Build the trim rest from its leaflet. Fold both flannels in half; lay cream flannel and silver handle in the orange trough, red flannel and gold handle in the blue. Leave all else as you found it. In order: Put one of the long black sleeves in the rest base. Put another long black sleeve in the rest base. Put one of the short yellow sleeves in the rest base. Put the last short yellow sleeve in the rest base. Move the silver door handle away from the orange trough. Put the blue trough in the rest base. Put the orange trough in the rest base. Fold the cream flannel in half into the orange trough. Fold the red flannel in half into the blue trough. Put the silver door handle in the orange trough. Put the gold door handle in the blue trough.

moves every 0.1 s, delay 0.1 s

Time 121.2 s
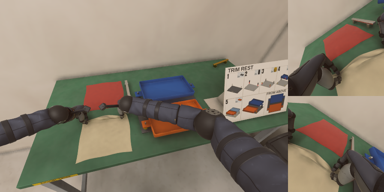C544 R471646364487599497481500598001t515527624i520542622m506544568r490540561l479540555e553584306 L424647355512599503519500402000t516471623i518455623m506456564r490459558l478459552e373573270 E503545

Rm500500497r500501497l500500498 Li501505499r500499499
Rm500500497l500501498 Lt501492498i501505498r500498499
Rm500501498
Rt501516496i501491495r499501499 Lt501487497i502510496
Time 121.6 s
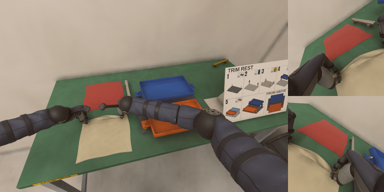C544 R470646364487599497481500598000t515527624i519542622m506544564r490541558l479540552e553584306 L424647355513599503519500402000t515471624i518456623m506455562r490458556l478458551e373573270 E503545

Rt501518495i501489494m500501499l500501499 Lt501484496i502511495
R500502502i502488494r500501499 L500501500
R501500501r500502499 L500499500t502481495i503514493
R501497500 L500496500
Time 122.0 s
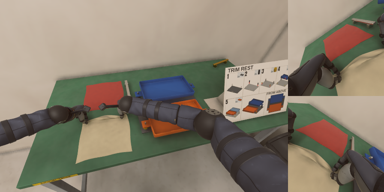C544 R470646364487599497481500598001t515528624i518543623m506545563r490541557l478542551e553584306 L424646355512599503519500402000t515470624i518456623m506455562r490457556l478458551e373573270 E503545

R501493499t502518495 L501493498
R500489498 L502489497
R500485497 L502485497t502481494
R500483496t502518495 L501483497
